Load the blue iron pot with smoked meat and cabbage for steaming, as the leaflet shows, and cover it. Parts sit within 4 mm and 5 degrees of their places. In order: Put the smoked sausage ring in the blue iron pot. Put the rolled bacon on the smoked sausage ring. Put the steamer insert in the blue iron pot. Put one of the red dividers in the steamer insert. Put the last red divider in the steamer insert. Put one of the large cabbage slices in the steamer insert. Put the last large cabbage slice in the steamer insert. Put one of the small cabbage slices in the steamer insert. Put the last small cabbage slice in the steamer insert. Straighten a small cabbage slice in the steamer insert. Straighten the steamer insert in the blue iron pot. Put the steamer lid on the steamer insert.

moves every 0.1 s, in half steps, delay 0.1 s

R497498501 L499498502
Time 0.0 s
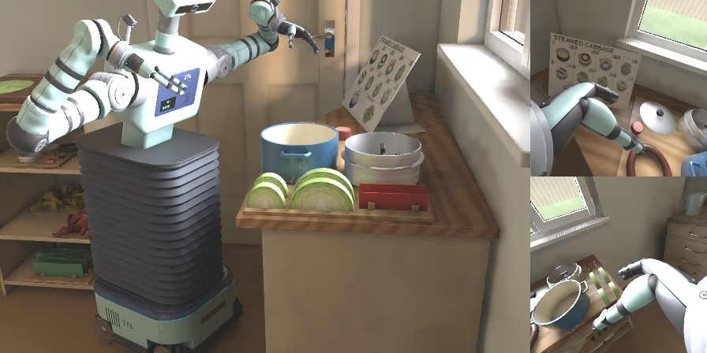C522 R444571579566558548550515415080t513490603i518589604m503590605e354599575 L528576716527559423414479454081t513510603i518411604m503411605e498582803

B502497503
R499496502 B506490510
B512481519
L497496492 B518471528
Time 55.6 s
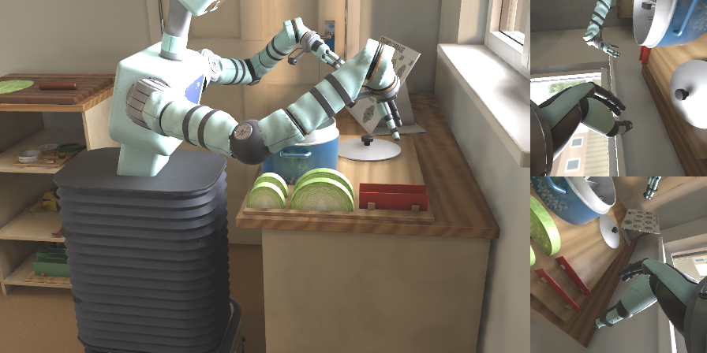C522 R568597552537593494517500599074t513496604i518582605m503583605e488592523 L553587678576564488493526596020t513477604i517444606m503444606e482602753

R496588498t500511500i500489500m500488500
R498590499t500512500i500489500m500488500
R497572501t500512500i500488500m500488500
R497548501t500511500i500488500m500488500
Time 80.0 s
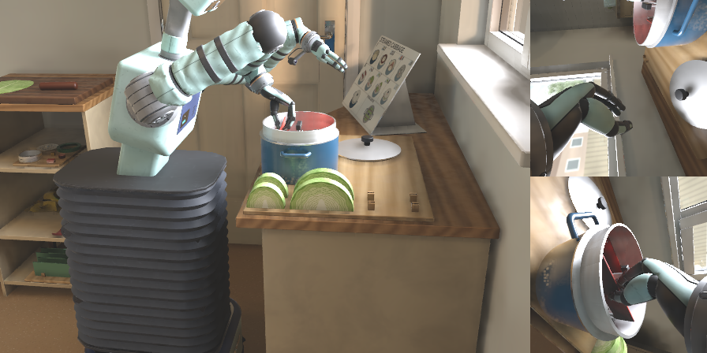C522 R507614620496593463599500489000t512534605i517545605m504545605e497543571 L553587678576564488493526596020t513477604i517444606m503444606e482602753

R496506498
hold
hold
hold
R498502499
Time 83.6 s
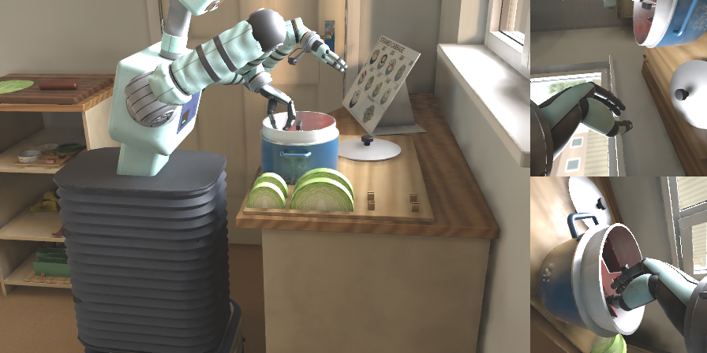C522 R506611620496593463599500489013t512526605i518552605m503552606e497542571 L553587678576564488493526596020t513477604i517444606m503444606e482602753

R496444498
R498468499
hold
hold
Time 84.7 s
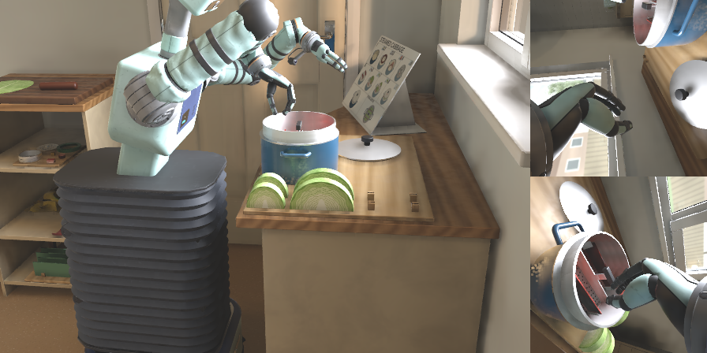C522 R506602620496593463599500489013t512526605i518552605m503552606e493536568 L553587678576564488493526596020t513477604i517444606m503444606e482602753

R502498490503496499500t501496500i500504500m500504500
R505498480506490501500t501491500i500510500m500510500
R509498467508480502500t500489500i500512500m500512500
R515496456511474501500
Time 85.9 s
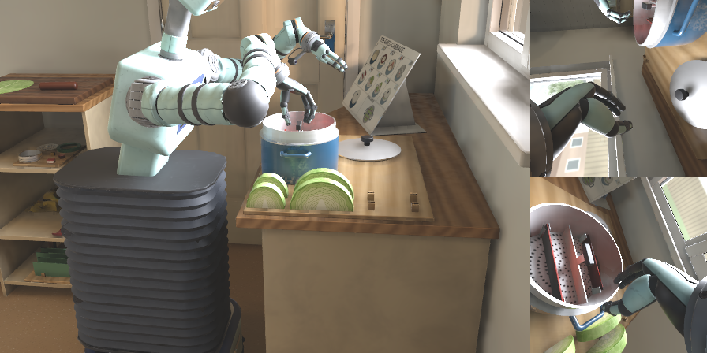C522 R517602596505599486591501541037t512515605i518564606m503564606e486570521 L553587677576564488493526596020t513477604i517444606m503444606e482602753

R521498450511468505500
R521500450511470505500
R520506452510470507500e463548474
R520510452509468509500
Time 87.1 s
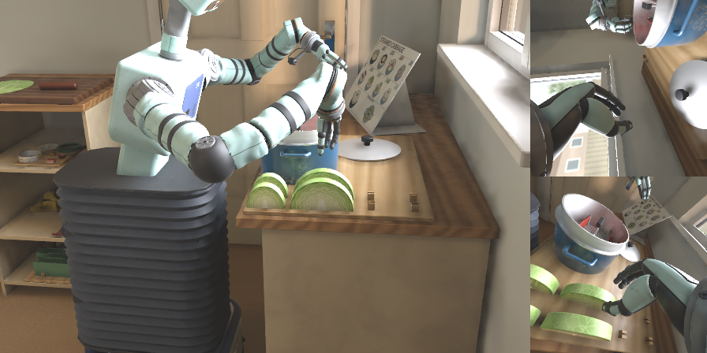C522 R531611565486599506541500591037t512515605i518564606m503564606e470594508 L553587677576564488493526596020t513477604i517444606m503444606e482602753

R519516458504470511500
R517516462504472511500
R511512470500480509500
R506506483500488504500
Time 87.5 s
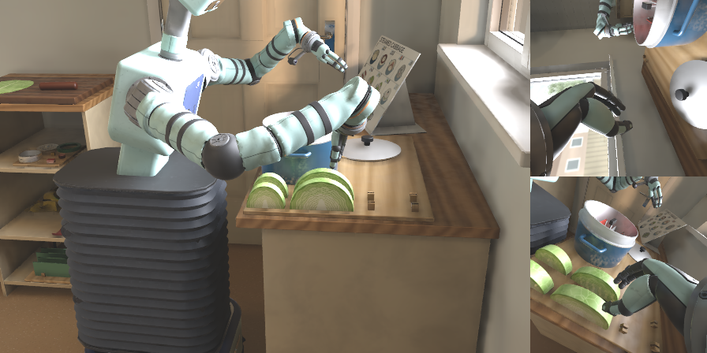C522 R535615556476597506520499598037t512515605i518564606m503564606e476594512 L553587677576564488493526596020t513477604i517444606m503444606e482602753

R502500492499494502500
hold
hold
hold
hold
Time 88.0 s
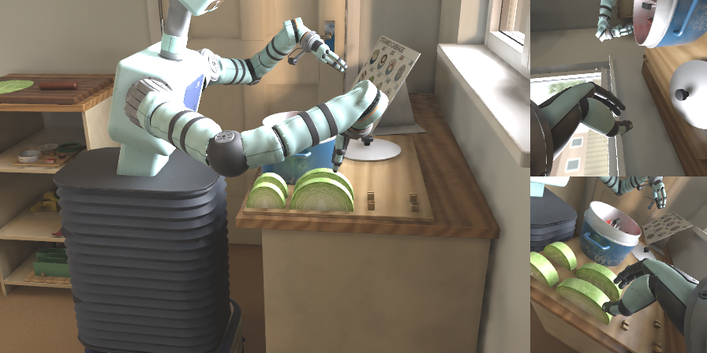C522 R536616554474597504516500599037t512515605i518564606m503564606e478593513 L553587677576564488493526596020t513477604i517444606m503444606e482602753

hold
R499496502
hold
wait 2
R498510499
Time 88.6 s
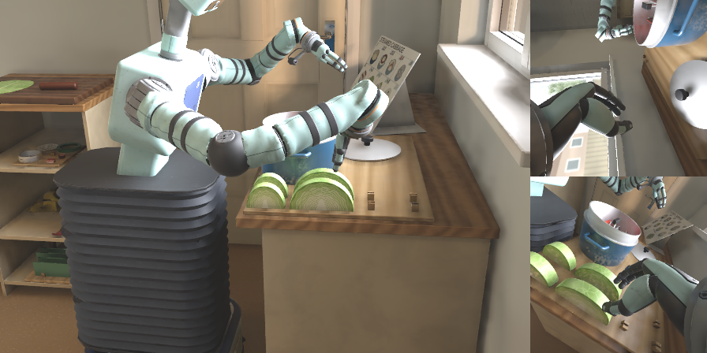C522 R536616555474597504516500599037t512515605i518564606m503564606e478593514 L553587677576564488493526596020t513477604i517444606m503444606e482602753

R499522497
R501536498
R501548498
R498544499
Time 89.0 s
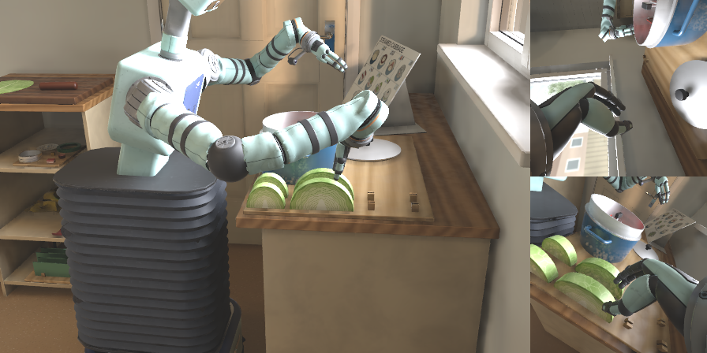C522 R537622554474597504516500599037t512515605i518564606m503564606e478596514 L553587677576564488493526596020t513477604i517444606m503444606e482602753

R497532501
R497518501
R498510499
R498504499
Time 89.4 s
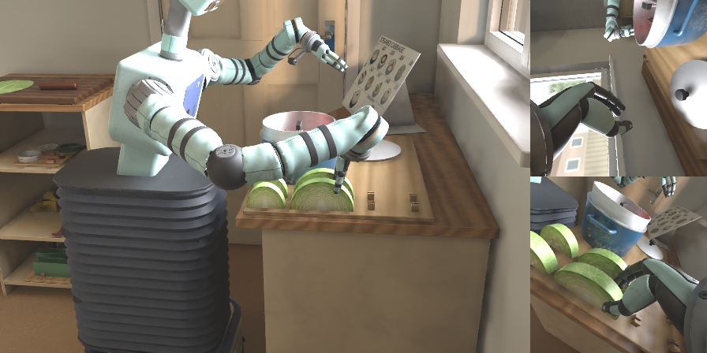C522 R537629554474597504516500599037t512515605i518564606m503564606e477601515 L553587677576564488493526596020t513477604i517444606m503444606e482602753

hold
hold
Rt501506500i500496500m500496500
Rt501508500i500494500m500494500
Ri500494500m500494500
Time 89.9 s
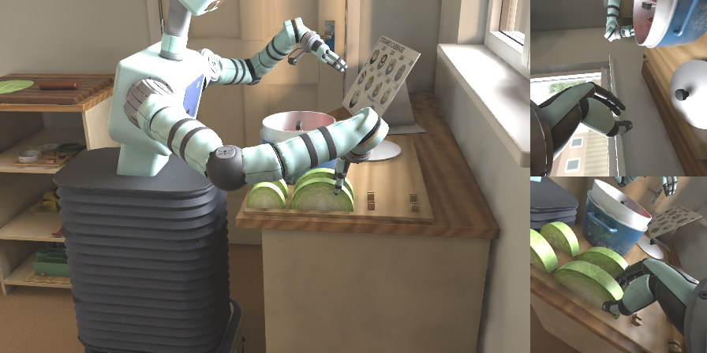C522 R537630554474597504516500599032t513517605i518562606m503562606e477601515 L553587677576564488493526596020t513477604i517444606m503444606e482602753

Rt500506500i500494500m500494500
Rt500505500i500494500m500494500
Rt500505498i500496499m500498499
Rt501514496i500492498m500496498
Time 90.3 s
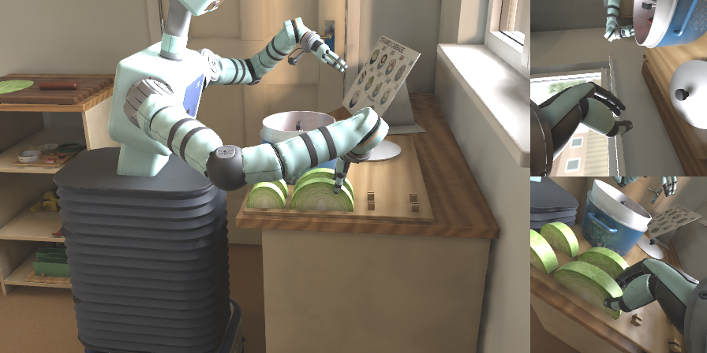C522 R537630554474597504516500599022t513522605i518557606m503557606e477601515 L553587677576564488493526596020t513477604i517444606m503444606e482602753

Rt502521492i499488496m500494497
Rt502522492i499487495m500493497
Rt502522492i499485495m500492497
hold
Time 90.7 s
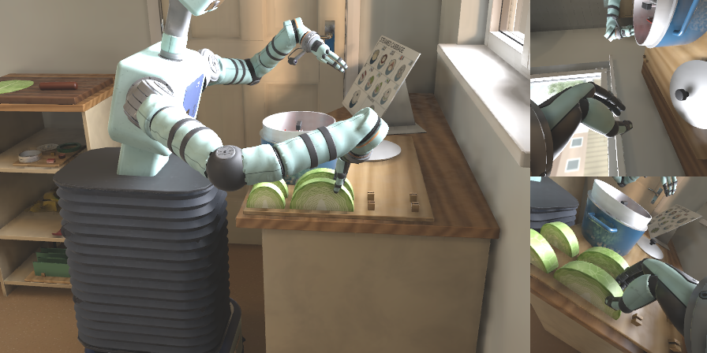C522 R537630554474597504516500599019t513524604i517556605m503557605e477601515 L553587677576564488493526596020t513477604i517444606m503444606e482602753

hold
R497492501m501492497
R497484501
R498470499
R498454499
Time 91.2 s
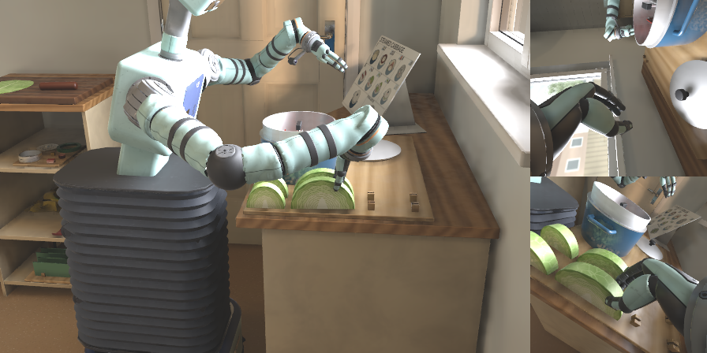C522 R537628554474597504516500599019t513524604i517556605m503557605e477601515 L553587677576564488493526596020t513477604i517444606m503444606e482602753

R497434501
R497418501500502500500
R494416504500506500500
R492420512500512500500
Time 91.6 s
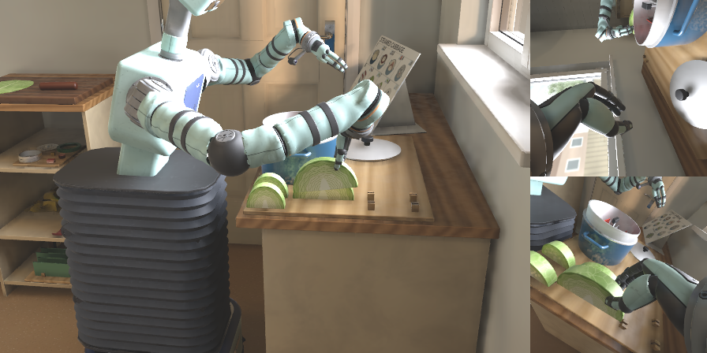C522 R537613554475597504517500598019t513524604i517556605m504556605e478593514 L553587677576564488493526596020t513477604i517444606m503444606e482602753

R489432519500520500500
R486444526502528501500
R483452527502534501500e484490486
R482454529502536501500e483492488
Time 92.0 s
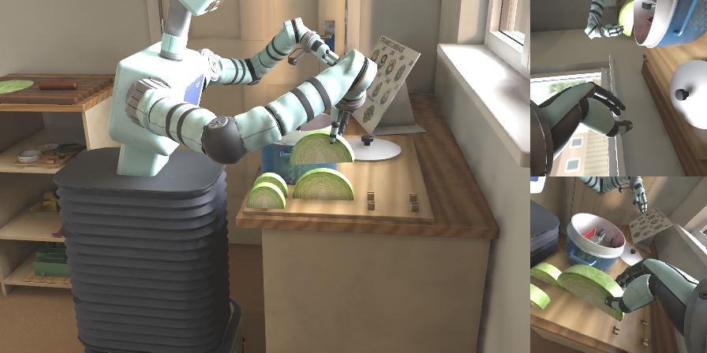C522 R535600559476597509534500594019t513524604i517556605m504556605e476586511 L553587677576564488493526596020t513477604i517444606m503444606e482602753

R481454531502536501500
R481454531500536500500
R480462535500534500500
R479470537502534501500
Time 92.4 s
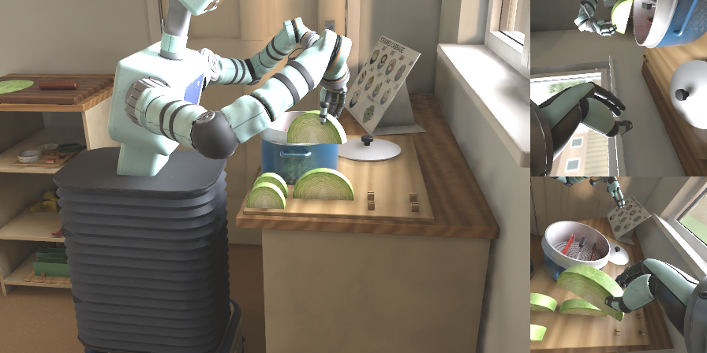C522 R531591566479597514559501581019t513524604i517556605m504556605e472582508 L553587677576564488493526596020t513477604i517444606m503444606e482602753

R477480540502534501500
R475490546502534501500
R474494547500534500500
R474496547500534500500
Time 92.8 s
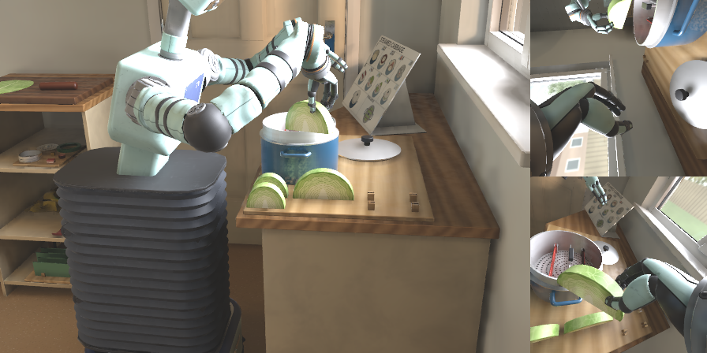C522 R526588577484597520580501560019t513524604i517556605m504556605e468576506 L553587677576564488493526596020t513477604i517444606m503444606e482602753

R474496547502534501500
R473496549503534499500
R473496549503536499500
R473496549500536500500
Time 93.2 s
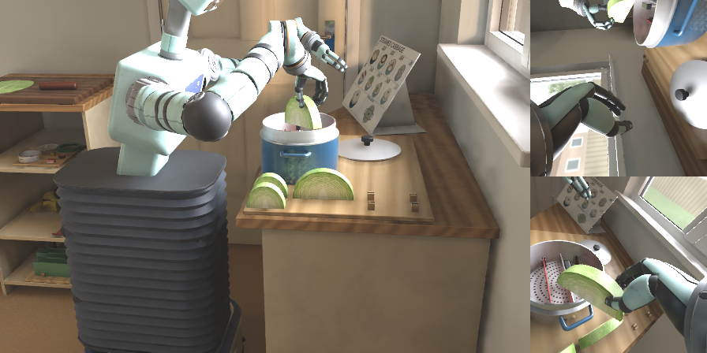C522 R522588587490597523592500540019t513524604i517556605m504556605e469572507 L553587677576564488493526596020t513477604i517444606m503444606e482602753

R473496549500534500500
R473496549502534501500
R473496549502536501500
R473494549502536501500
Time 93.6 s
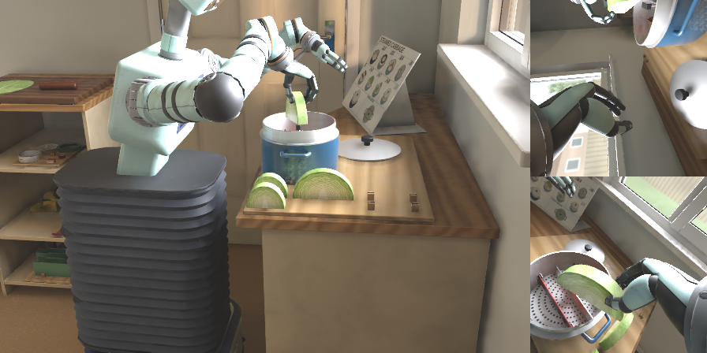C522 R516588598496597525599500515019t513524604i517556605m504556605e474565512 L553587677576564488493526596020t513477604i517444606m503444606e482602753

R474494547502534501500
R476496544500532500500
R481496533500524500500
R486494520500516500500
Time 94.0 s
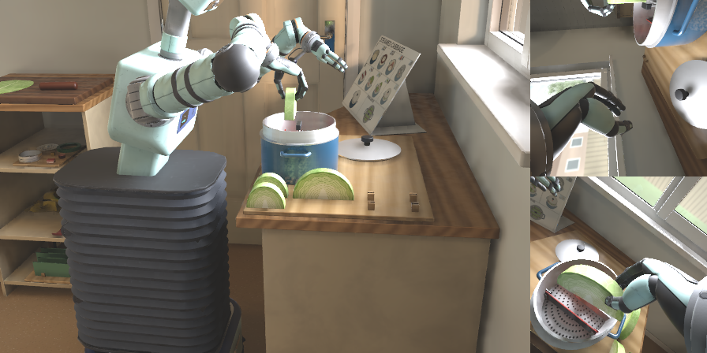C522 R512588608502597525599500490019t513524604i517556605m504556605e482553523 L553587678576564488493526596020t513477604i517444606m503444606e482602753

R491496509
R497496501503502499500
Rt501521492i500485495m500493498
hold
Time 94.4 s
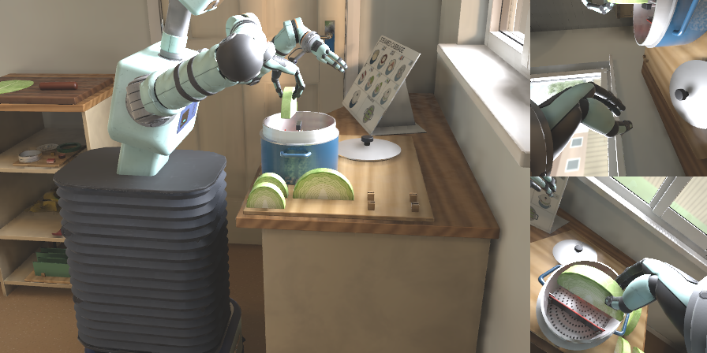C522 R511588610504597526599500485019t513524604i517556605m504556605e484549528 L553587677576564488493526596020t513477604i517444606m503444606e482602753

hold
hold
R496504498
R496516498501502498500
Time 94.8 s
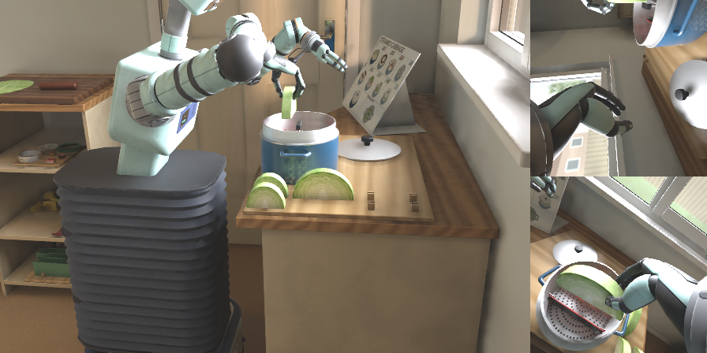C522 R511588610504596526599500485019t512524604i517556605m503557605e484549528 L553587678576564488493526596020t513477604i517444606m503444606e482602753

R496530498
R496542498499500497500
R496548498e517538501
R496548498e518542499
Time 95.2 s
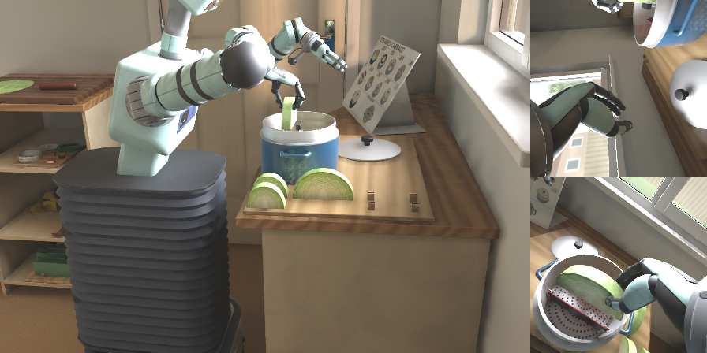C522 R511596610505597526599499484019t512524604i517556605m503557605e486553528 L553587678576564488493526596020t513477604i517444606m503444606e482602753

R496550498e516542499
R496550498
R496544498
R496540498
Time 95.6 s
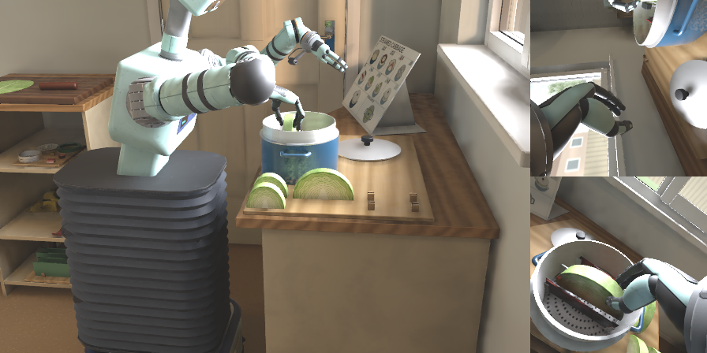C522 R511608610505597526599499484019t512524604i517556605m503557605e489561528 L553587677576564488493526596020t513477604i517444606m503444606e482602753

R498530499
R498520499
R496512498
R496506498
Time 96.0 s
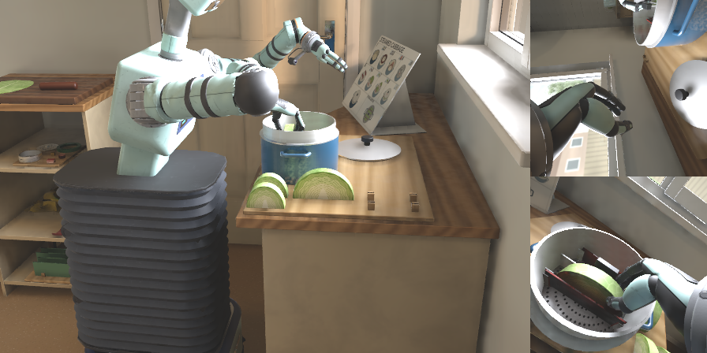C522 R511615610505597526599499484019t512524604i517556605m503557605e491567529 L553587677576564488493526596020t513477604i517444606m503444606e482602753

hold
R498498499
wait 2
Rt502516495i500488496m500494498
Rt501505499i500496499m500498499
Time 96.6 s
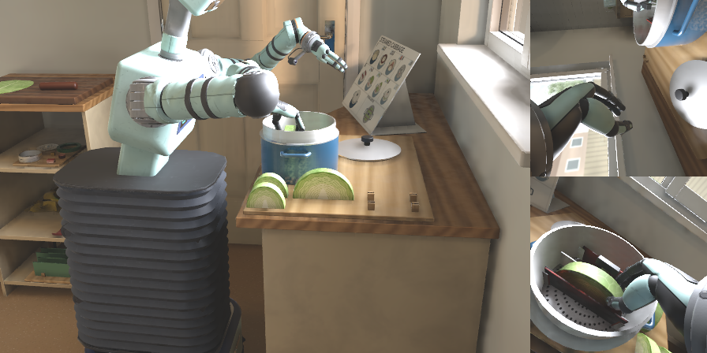C522 R511616610505596526599499484019t512524604i517556605m503557605e492568528 L553587677576564488493526596020t513477604i517444606m503444606e482602753

Rt500499500i500501500m500501500
Rt500499500i500502500
Rt500499500i500502500m500502500
Rt500499500i500502500m500502500
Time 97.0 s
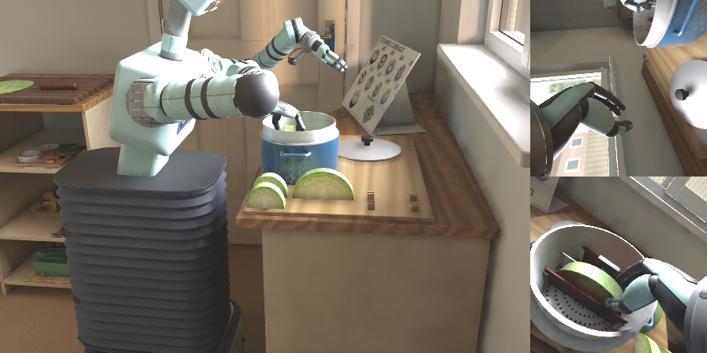C522 R511616610505596526599499484024t512522605i518558605m503558606e492568528 L553587677576564488493526596020t513477604i517444606m503444606e482602753

Rt500497500i500503500m500504500
Ri500502500m500502500
hold
hold
Rt501499500
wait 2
R498494499
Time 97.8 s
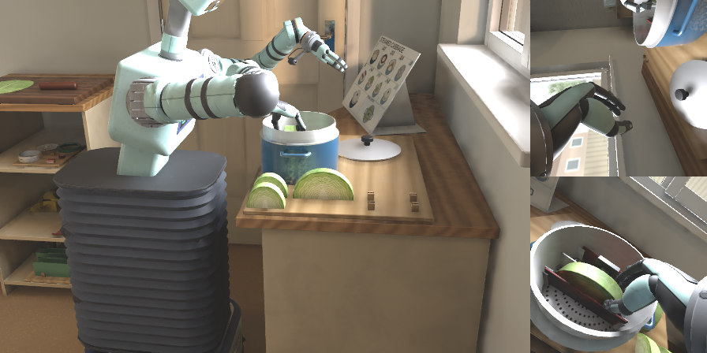C522 R511616610506596526599499484030t513518605i518561605m503562606e491568528 L553587677576564488493526596020t513477604i517444606m503444606e482602753

R499488497
R500478496
R500470496
R500458496
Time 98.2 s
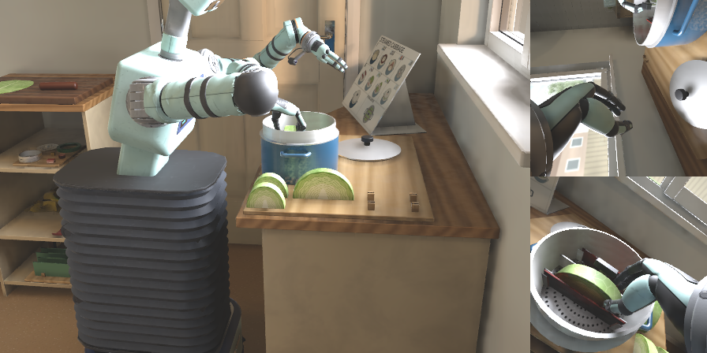C522 R511614610505596526599499484030t513518605i518561605m503562606e491566528 L553587677576564488493526596020t513477604i517444606m503444606e482602753

R500448496
R499452497
R496464498
R496480498
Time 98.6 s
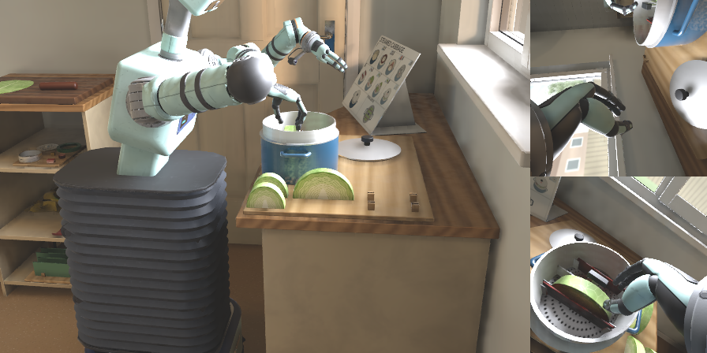C522 R512604609506596526599499484030t513518605i518561605m503562606e488559527 L553587678576564488493526596020t513477604i517444606m503444606e482602753

hold
R498496499
hold
R499496497 L497496497t500502501i500498500m500498500
R501496489496496498500 L492496483501500503500t500508501i500492500m500492500
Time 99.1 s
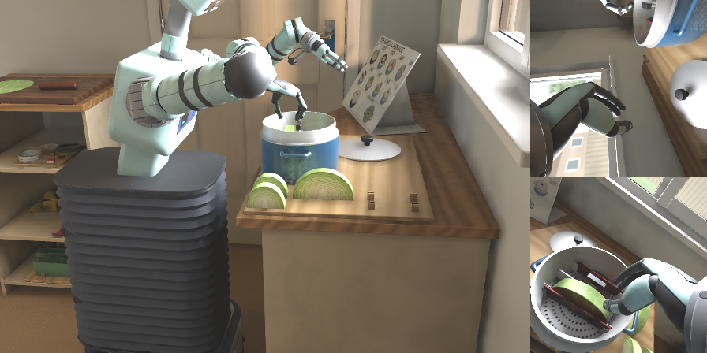C522 R511602609505596526599499484030t513518605i518561605m503562606e487558527 L553587677576564488493526596020t513477604i517444606m503444606e482602753

R501492478493492497500 L487496466502502505500t500508500m500492500
R504486462487484494500 L479494440503504508500
R505484450480478491500 L472494417504506511500e555470470
R507482442478476490500 L470494403505508513500e572472454
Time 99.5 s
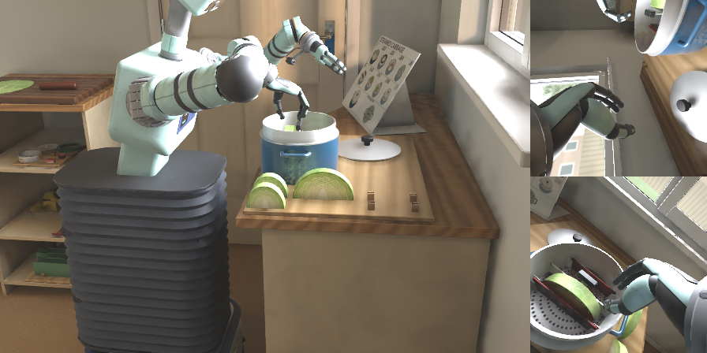C522 R513600603507598519600494493030t513518605i518561605m503562606e484558523 L550587668572568488493524597036t512485605i517437606m503436606e486597751

R510482441476474491500 L470494398504510515500e578474441
R510482441476474491500 L468494397504510515500e579478428
R507482442476474489500 L465494398507508514500e579480419
R507482442476474489500 L465494398507508514500
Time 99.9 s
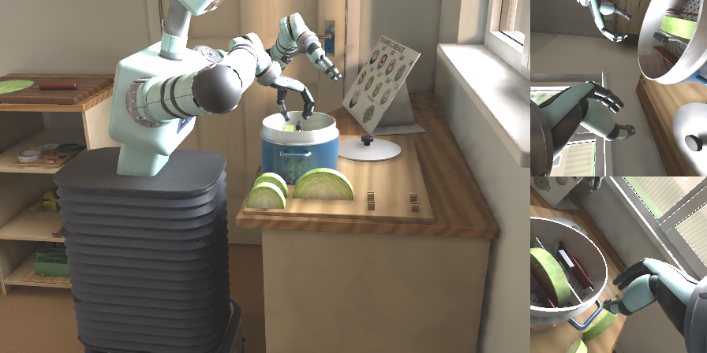C522 R515597590512599503598488514030t513518605i518561605m503562606e474561513 L544587646564576488496519598036t512485604i517436606m503436606e502591740

R508480440476474491500 L468494397504510515500
R507480442476474491500 L468494397504510515500
R509482442476474489500 L467496399507508514500
R509482442477474487500 L467496399507508514500
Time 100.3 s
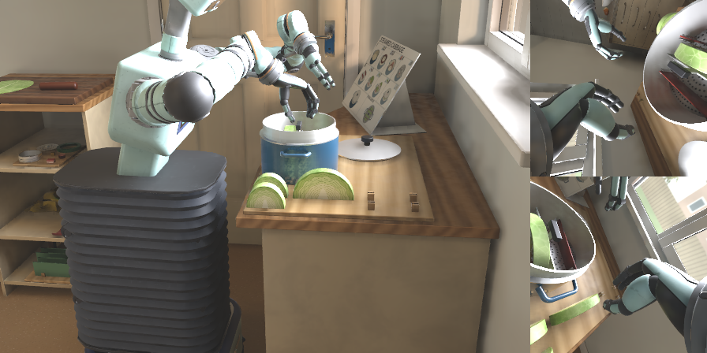C522 R518593576520597488592486536030t513518605i518561605m503562606e461562505 L537586624554583488500514599037t512485604i517436606m503436606e516585720

R507482442481474485500 L469496400505510513500
R505482441484474482500 L469504404505510513500e521494400
R505482441486474478500 L469516409505508513500e513506405
R508482440487474476500 L472538417505508513500
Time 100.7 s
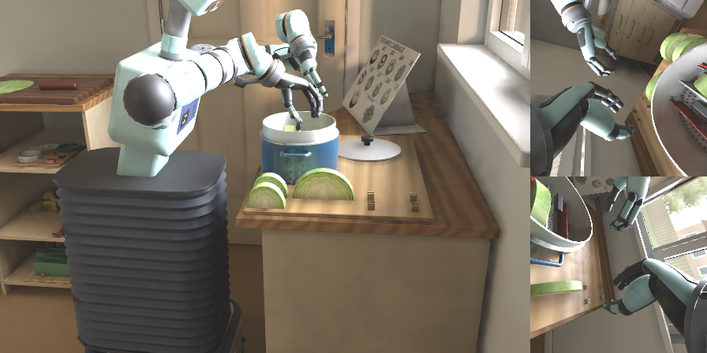C522 R520590561538591480579480558030t513518605i518561605m503562606e439560499 L529589600543590491506508600037t512485604i517436606m503436606e524580693

R507482442487474476500 L477556426505508513500
R506484443488474479500 L479568431507508514500
R507482442488472479500 L480572434507508514500
R508482440487472476500 L480572434505508513500
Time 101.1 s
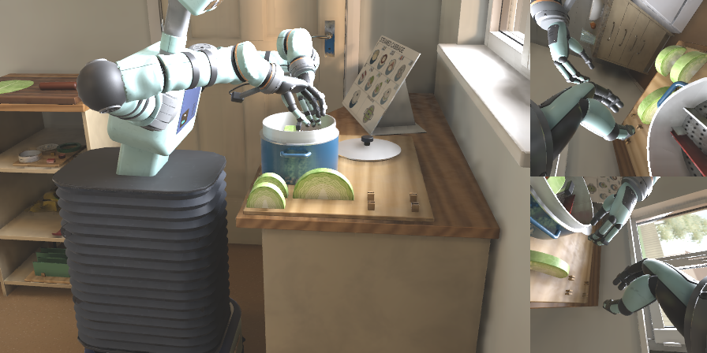C522 R522587549553582481564475572030t513518605i518561605m503562606e424555501 L525601586534594494510503599037t512485604i517436606m503436606e523584681

R508482440487474476500 L480568438506508511500
R508482440487476476500 L483552455503506508500
R508482444488478479500 L489532471502504505500
R505486460490482484500 L493514486
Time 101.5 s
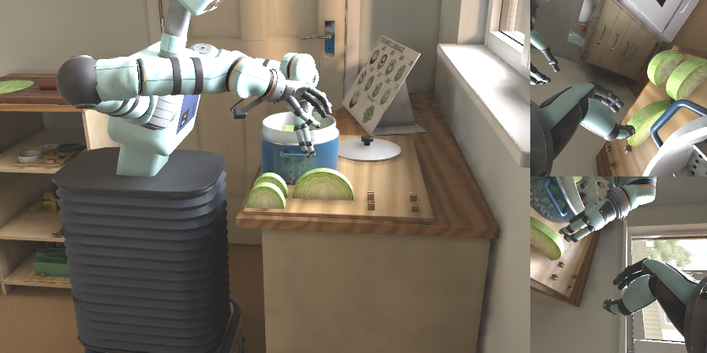C522 R525583534571569486543473586030t513518605i518561605m503562606e414555503 L521615573526596497515499599037t512485604i517436606m503436606e520592668

R502490477492486488500
R500494491
hold
hold
